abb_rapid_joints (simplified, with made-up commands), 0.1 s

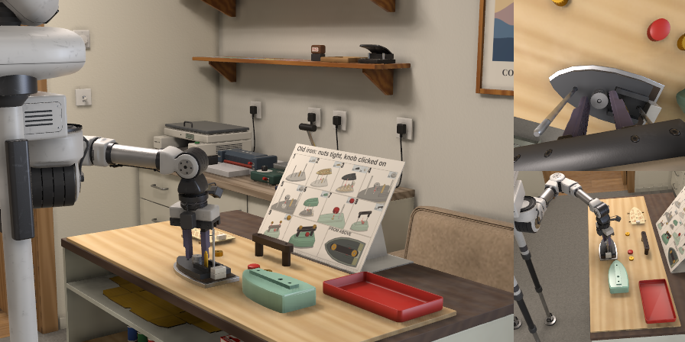R joints -74 93 93 129 96 85 95, 627 75 60, 9 5 -100, 50 -86 0, 32. Torso joints 654. Base. Camera -355 -1483 580, 59 79 -17, 80 -60 0
MoveAbsJ [-74.3,92.5,93.2,129.0,95.7,85.5,94.6], v10, fine, tool0;
g_MoveTo 32.1;
Set_torso [653.6];
Set_base [0.0,0.0,0.0];

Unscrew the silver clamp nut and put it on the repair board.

MoveAbsJ [-74.3,92.5,93.1,129.0,95.7,85.4,94.8], v10, fine, tool0;
g_MoveTo 16.1;
Set_base [-0.2,0.2,0.0];
